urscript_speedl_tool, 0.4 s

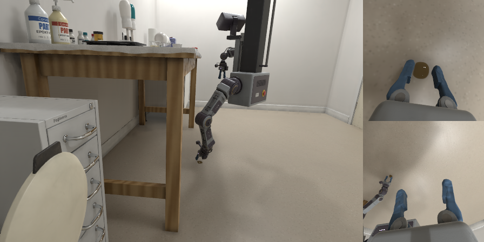R 365 153 1972, 0 100 0, 65 0 76, 72. L 164 727 1526, -20 79 58, 95 0 33, 36. Base. Camera 765, 1 28 96, 100 -3 0

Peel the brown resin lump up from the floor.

speedl(in_tool([0.000, 0.000, 0.000, 0.00, 0.00, 0.00]), a=5) # right
rq_move(0) # right
speedl(in_tool([-0.005, 0.002, 0.009, 0.00, -0.65, 0.02]), a=5) # left
rq_move(63) # left
set_base([0.000, 0.000, 0.000])
